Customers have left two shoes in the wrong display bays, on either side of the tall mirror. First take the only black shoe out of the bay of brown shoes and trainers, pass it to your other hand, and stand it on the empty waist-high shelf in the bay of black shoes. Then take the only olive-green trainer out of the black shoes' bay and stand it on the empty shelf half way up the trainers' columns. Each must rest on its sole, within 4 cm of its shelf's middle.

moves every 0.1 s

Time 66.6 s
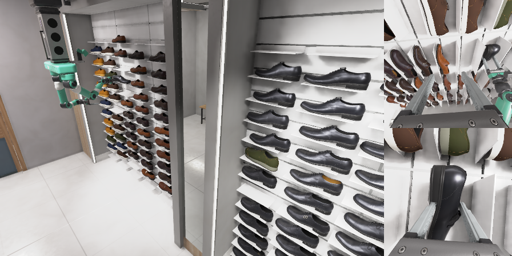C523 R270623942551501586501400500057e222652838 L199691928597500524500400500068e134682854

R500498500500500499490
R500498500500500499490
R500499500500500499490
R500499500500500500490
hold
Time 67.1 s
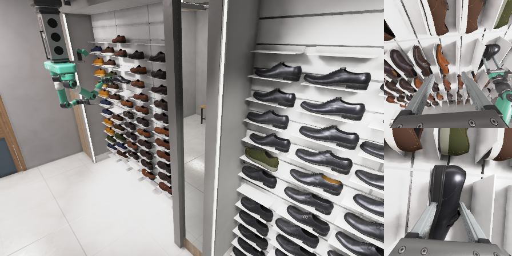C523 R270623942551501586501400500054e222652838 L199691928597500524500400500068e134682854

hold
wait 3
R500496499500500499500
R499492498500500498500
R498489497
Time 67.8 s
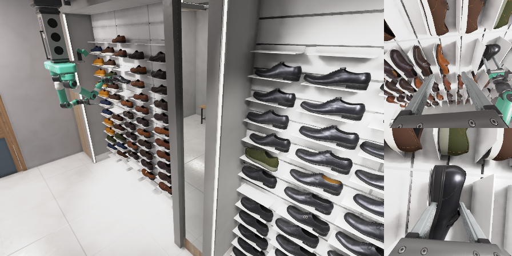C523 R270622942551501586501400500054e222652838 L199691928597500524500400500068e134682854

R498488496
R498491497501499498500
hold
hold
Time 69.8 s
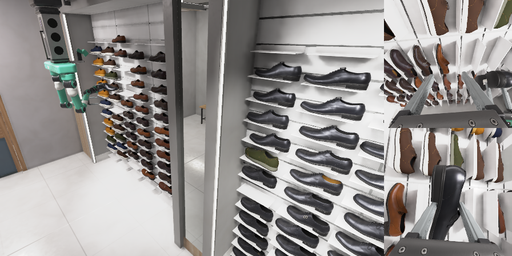C523 R232642907542490590495401491054e204679801 L199691928597500524500400500071e134682854

R472570475500489499500
R474571476500487499500
R476572477501484499500 L501503498500503500500
R479572477501482499500 L501506497500507500500
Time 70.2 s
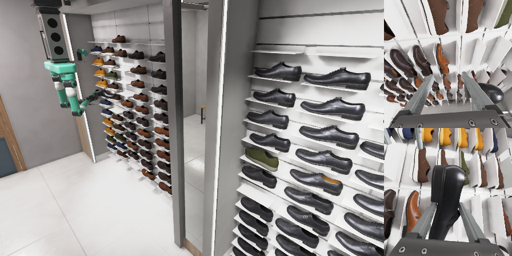C523 R225662900530488595496401489054e203682783 L199691928597500523500400500071e134682855

R482572477500478499500 L502510494500513500500
R484569477499475500500 L503513492500517500500
R487563477498473500500 L503516490500520500500
R491555477497473500500 L503517489500522500500
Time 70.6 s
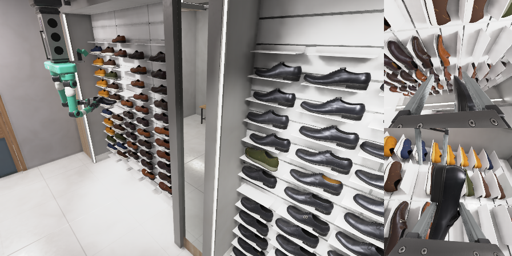C523 R221682893506488599498401488054e201681774 L200695925600500507500400500071e134681862

R494546478496473500500 L503518488500523500500
R497539478496473499500 L504517486500524500500
R501532477496473499500 L506514481500524500500
R504527476496473499500 L508512474500524500500
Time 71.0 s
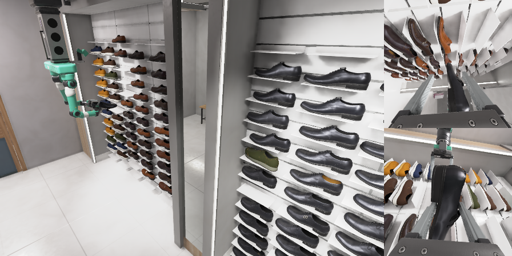C523 R220694887478493597501400493054e200682778 L201700921598500483500400500071e135678876

R507522474496473498500 L511509465500523500500
R509519473496473498500 L514506457500523500500
R510515472497473497500 L517504450500524501500
R511512472497474498500 L519502446500524501500
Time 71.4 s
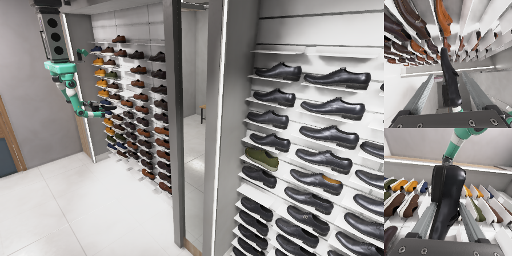C523 R222701879452498588501400498054e209681786 L205702909592500460500400500071e138676882

R510508474498476498500 L520501444500524500500
R510505476499479498500 L520500443500523500500
R508502481500483498500 L519500444500523500500
R506500486500488498500 L518500446500522500500
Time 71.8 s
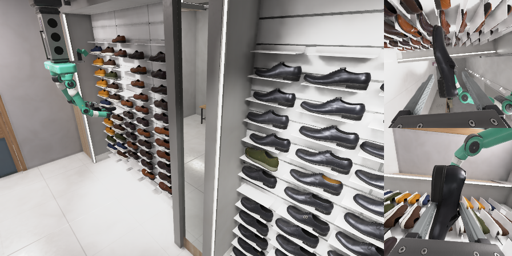C523 R225703871434500576500400501054e220679793 L211702892580500440500400500071e142676880

L515500455500519500500
R502499496501496499500 L511500465500515500500
L507500478
R500499500
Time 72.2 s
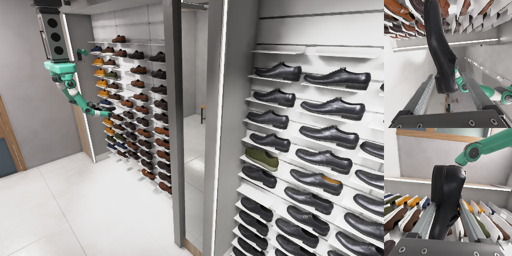C523 R225703870431501572499400500054e224677795 L214702881570500428500400500071e146676880

hold
hold
hold
L505500496
L509501491
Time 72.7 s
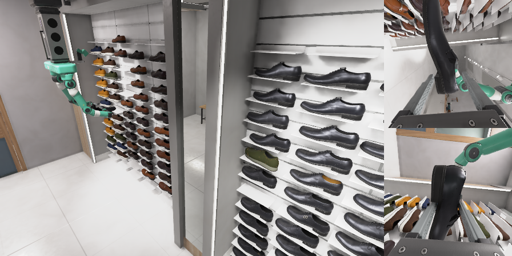C523 R225703870431501572499400500054e224677795 L215702880569500428500400500071e147676879

L513501487
L515502485
L515501486
L514501487
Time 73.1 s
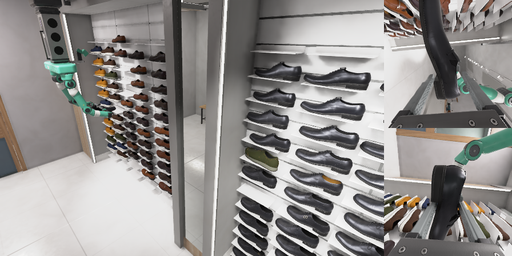C523 R225703870431501572499400500054e224677795 L219703876569500428500400500071e148676877

L513500488
L512500488
L511500488
L510500489
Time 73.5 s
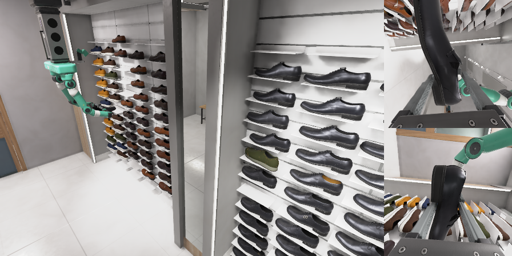C523 R225703870431501572499400500054e224677795 L223703872569500428500400500071e148677875

L507500492
hold
L502500498
L501500500500500500460
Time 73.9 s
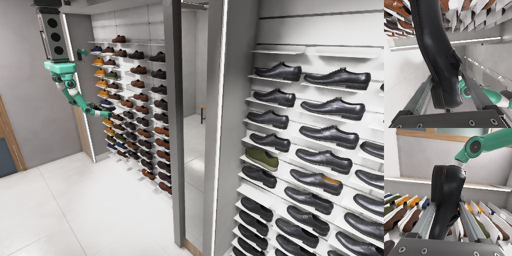C523 R225703870431501572499400500054e224677795 L224703871569500428500400500071e149677874

L501500500500501500460
L500500500501501500460
L500500500501500500460
L500500500500500500460
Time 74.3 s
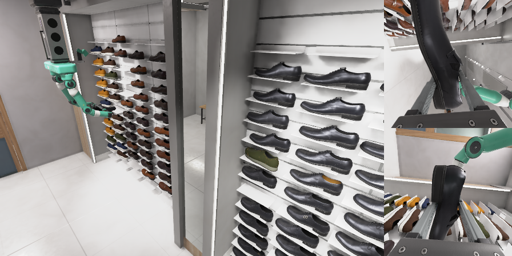C523 R225703870431500572499400500053e224677795 L224703871569500427500400500053e149677874

L500500500500500500490
R501500500500500500490 L500500501500500500490
L500500500500500500490
hold
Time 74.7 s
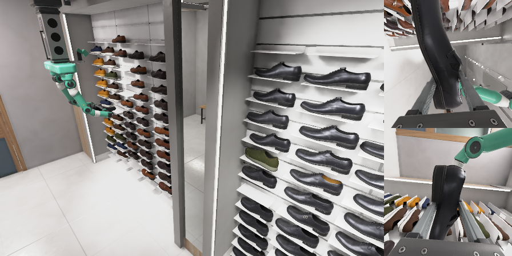C523 R225703870431500572499400500052e224677795 L224703871569500427500400500052e149677874

R500499500
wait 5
R500500500500500500520
hold
hold
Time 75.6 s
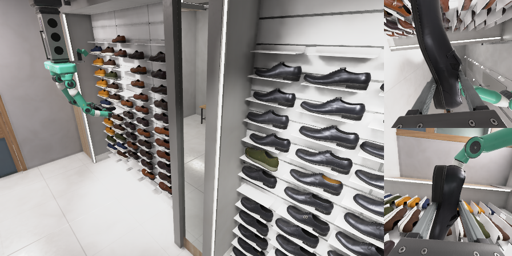C523 R225703870431501572499400500052e224677795 L224703871569500427500400500052e149677874

hold
hold
hold
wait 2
R504500496
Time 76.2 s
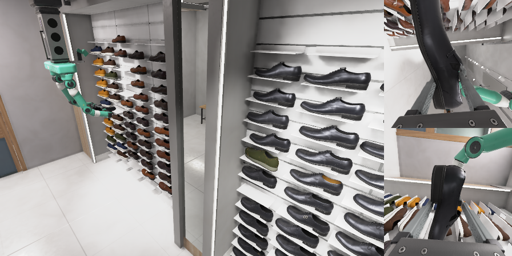C523 R225703870431501572499400500072e224677795 L224703871569500427501400500053e149677874

R511500490
R520500481501501499508 L499499504501498499500
R528500474501502498500 L496499511501495499500
R530500472503503494500 L492500520501490499500
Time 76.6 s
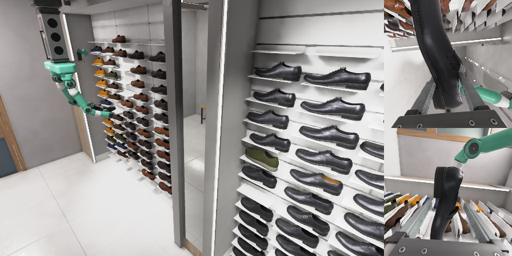C523 R231703865432501573498400499080e226677794 L224703872571501429501400500053e148677874

R527500478505506488500 L489501529500485499500
R522499485508508483500 L489503533500480498500
R518500490510509480500 L490505532500476497500
R517499493511510478500 L493508529500474497500
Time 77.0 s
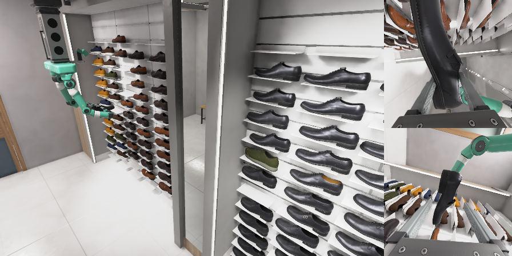C523 R237703860438506578482402493080e226677790 L220704882583500444499400500053e143679870

R517499494511510477500 L494510526500473496500
R516499495511510477500 L495511526500473496500
R514498497510509476500 L495511526500473496500
R510498499509506475500 L494511526499473496500
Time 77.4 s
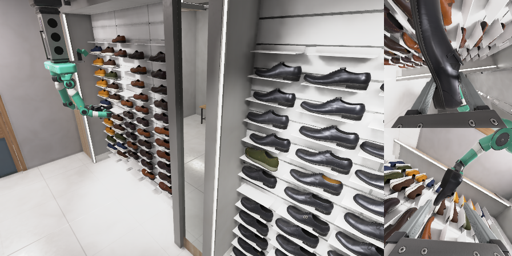C523 R242703858448511585458410485080e222679787 L219707889595496470496400499053e138681862

R507497502508504474500 L494511525499473497500
R504497504507501474500 L493511525499473497500
R502497505506500474500 L493511526500473497500
R502497506505499473500 L492511526500472496500
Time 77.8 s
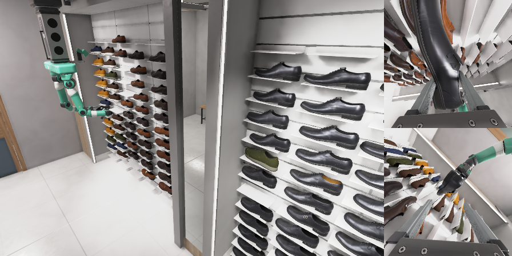C523 R243702859453518586436426481080e218680786 L217711897600492497492400499053e134682855

R501496506505499473500 L492511526500472496500
R501496506505499473500 L491511524500473497500
R501496507505499473500 L490510523500473498500
R502496507505499473500 L489507522500473499500
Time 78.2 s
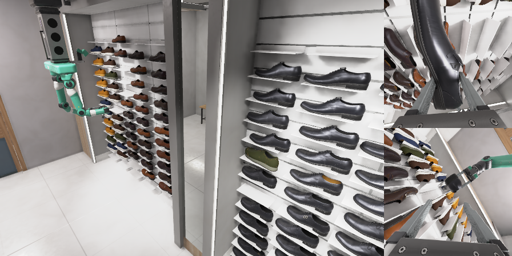C523 R244701861459527587418448477080e215681785 L215714904596489525490401496053e132682850

R502496507505499473500 L488505520499473499500
R502496506505499473500 L486502517499473499500
R502496506505499473500 L485499515498473500500
R502496506505499474500 L485497512498473501500
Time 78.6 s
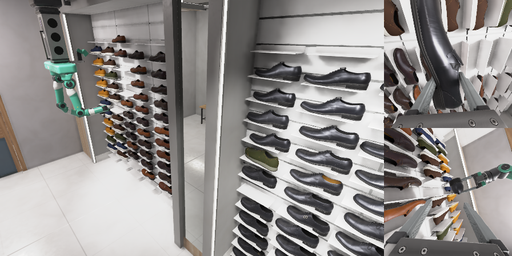C523 R244700863466533588407473474080e212681785 L211714910585489552490401494053e127681846

R502496506504499476500 L485496509497474502500
R502496506504500479500 L485495507497475502500
R501497504503500483500 L484495506497475503500
R501498503502500487500 L483494506497474503500
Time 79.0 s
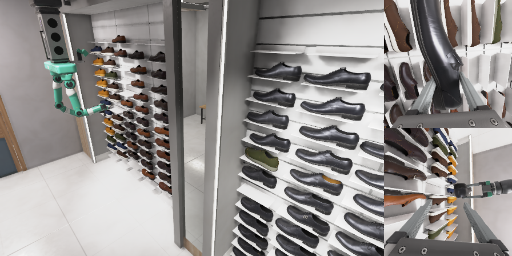C523 R245699864473537589404495473080e208681784 L206712912569491572493400495053e121680847

L482495506496473504500
L481495506496473504500
L482495506496474504500
L483495505497476504500
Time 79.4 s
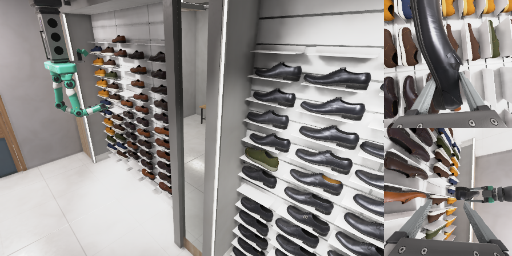C523 R245698865475538589404500473080e207682783 L201711914547497588497400498053e121681851

L486495504498481503500
L490496502499486502500
L494497502
L497498501
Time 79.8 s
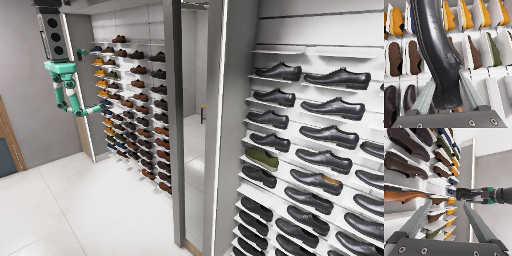C523 R245698865475538589404500473080e207682783 L198710915534499594500400499053e125681853

hold
hold
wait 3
B500497499
B500490497
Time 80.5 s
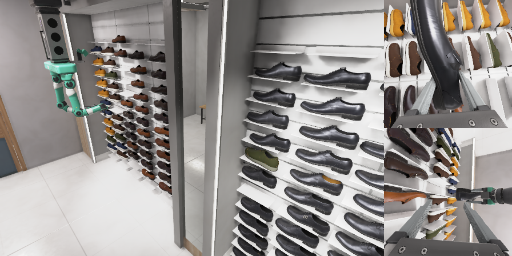C523 R245698864475538589404500473080e208682783 L198709915533499594500400499053e125681853

B499480494
B499471491
B498462488
B498454486
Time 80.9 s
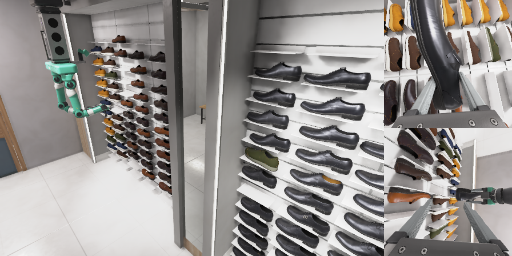C523 R253698855477538590403500475080e213682775 L207709907535499593500400499053e133681846

B498447483
B497440481
B497435479
B496430478
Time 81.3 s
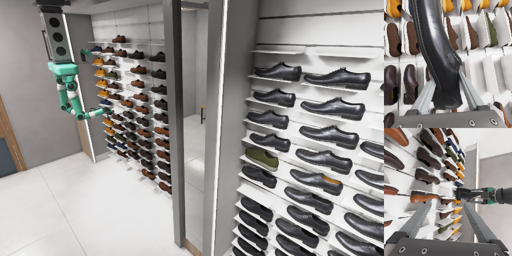C523 R270698833482538591402500480080e226682755 L226709887540499592500400499053e149681830

B497427477
B496424477
B496423476
B496423476
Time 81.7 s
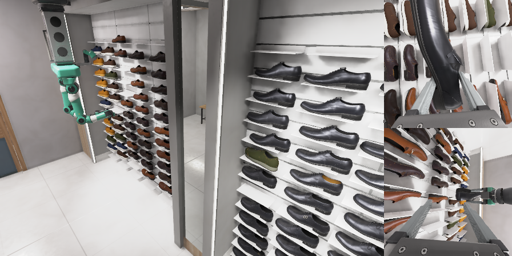C523 R290698804487538592401500487080e241682729 L250709860546499589500400499053e169681809

B496424476
B496426477
B496430478
B497434479
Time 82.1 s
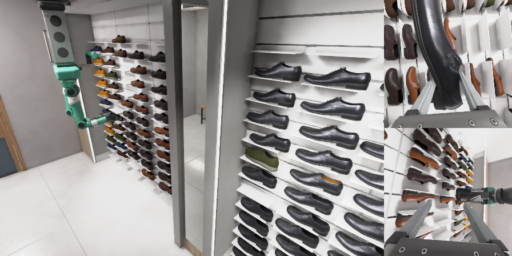C523 R308698773493538592400500493080e255682701 L272710832552499586500400499053e188681786

B497439481
B498445483
B498453485
B498461487
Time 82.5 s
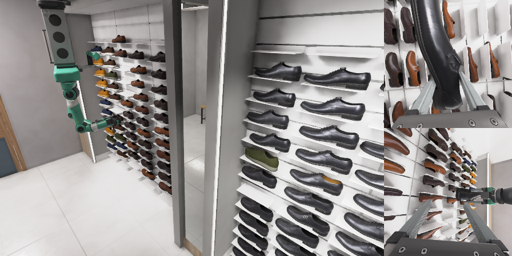C523 R320698750498538593400500498080e264682680 L287710810556499583499400499053e201681768

B498470490
B499479493
B500488496
B501494498
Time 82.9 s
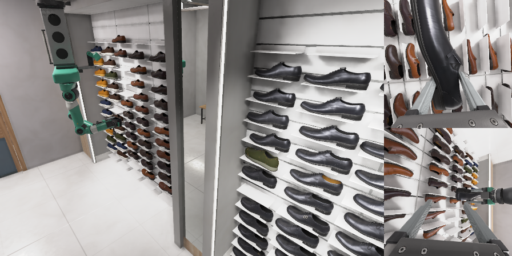C523 R325698739500538593400500500080e267682671 L293710800557499582499400499053e206681760

B502493498
B503486496
B505476493
B508467490
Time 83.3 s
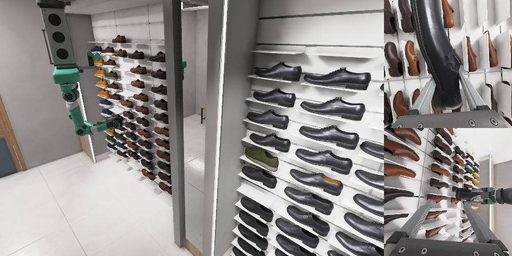C523 R328698735501538593400500501080e270682667 L297709796558499581500400499053e210681757

B510459488
R501499500 B511451486
B512444483
B513439481
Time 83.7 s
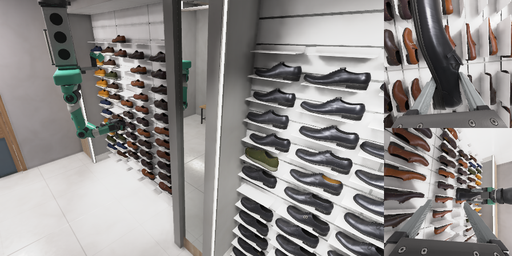C523 R341698717504538593400500505080e280682652 L313709780561499579500400499053e224681744

B514434480
B515430479
B516427478
B517425477
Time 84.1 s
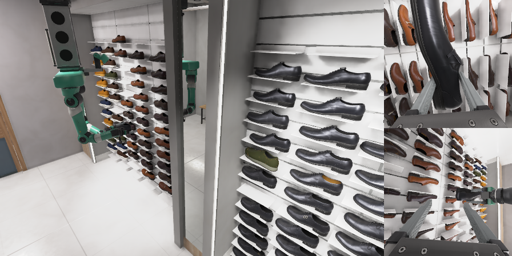C523 R359698690510538592401500511080e294682628 L334709754566499575499400499053e243681723

B517424477
B516424477
B516426477
B516428478
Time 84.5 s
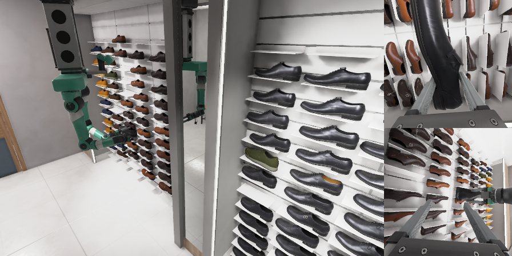C523 R377698658516538591401500517080e308682601 L356710724571499571499400500053e264681699

B515431479
B514435481
B513441482
B512447484
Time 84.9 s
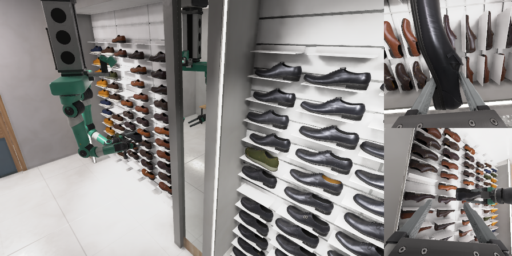C523 R391698630521538590403500522080e319682577 L374710697574499567499400500053e280681677

B511454485
B509461488
B507469490
B505477493
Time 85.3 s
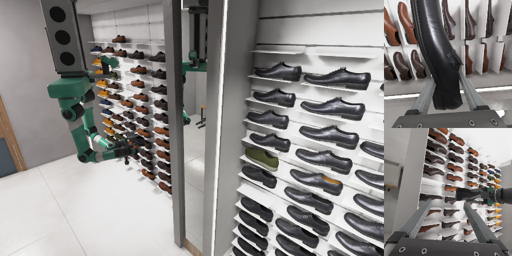C523 R399698612524538589403500526080e326682561 L384709679577499564499400500053e290681663

B503486496
B502494498
B504495498
B509488496
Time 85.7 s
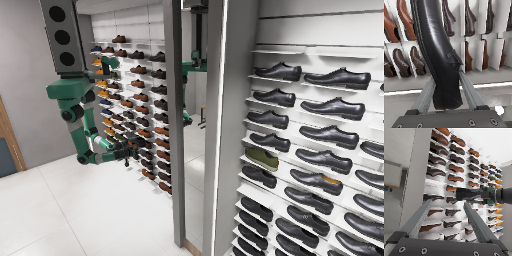C523 R401698608525538589404500527080e327682558 L387710675577499564499400499053e292681660

B516478492
B523469489
B529462486
B533456483
